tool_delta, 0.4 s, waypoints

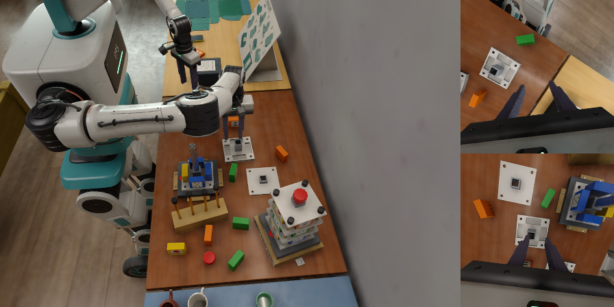R 2 834 727, 0 100 -2, -99 -1 -12, 40. L -180 822 999, 0 100 0, -69 0 72, 65. Base. Camera 931, -1 79 61, 100 1 0

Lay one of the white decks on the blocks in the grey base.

R500482517501498500500 L500500500 B500500500
